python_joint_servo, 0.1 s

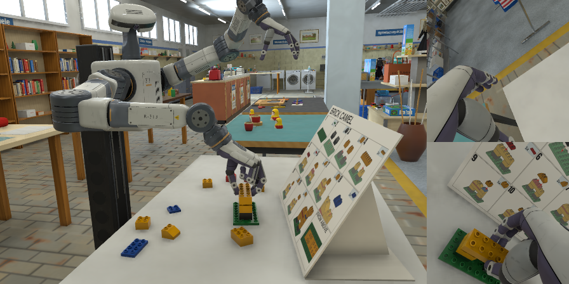R joints 63 76 -68 91 81 -49 4, 575 -456 69, 1 -1 -100, 98 20 0, 25, tips 15 25 124, 23 66 125, 6 66 125, -10 43 56, -22 41 51. L joints 112 8 -73 66 70 -97 54, 628 -10 409, 0 0 -100, -100 0 0, 96, tips 15 12 123, 21 -106 124, 4 -106 125, -13 -107 122, -28 -104 102. Torso joints 587. Base. Camera 715 -1287 383, -25 94 -22, 97 25 -4
right.servo_j([1.101, 1.329, -1.192, 1.596, 1.413, -0.848, 0.069])
right.gripper.move(0.025)
right.move_thumb(0.015, 0.025, 0.124)
right.move_index(0.023, 0.066, 0.125)
right.move_middle(0.006, 0.066, 0.125)
right.move_ring(-0.010, 0.043, 0.056)
right.move_little(-0.022, 0.041, 0.051)
left.servo_j([1.949, 0.137, -1.275, 1.147, 1.221, -1.689, 0.950])
left.gripper.move(0.096)
left.move_thumb(0.015, 0.012, 0.123)
left.move_index(0.021, -0.106, 0.124)
left.move_middle(0.004, -0.106, 0.125)
left.move_ring(-0.013, -0.107, 0.122)
left.move_little(-0.028, -0.104, 0.102)
torso.move(0.587)
base.move(0.000, 0.000, 0.000)

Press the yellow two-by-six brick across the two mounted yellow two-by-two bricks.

right.servo_j([1.084, 1.318, -1.200, 1.581, 1.411, -0.828, 0.063])
right.gripper.move(0.011)
right.move_thumb(0.019, 0.061, 0.110)
right.move_index(0.021, 0.048, 0.119)
right.move_middle(0.005, 0.048, 0.118)
right.move_little(-0.021, 0.041, 0.051)
left.servo_j([1.949, 0.129, -1.277, 1.132, 1.220, -1.685, 0.943])
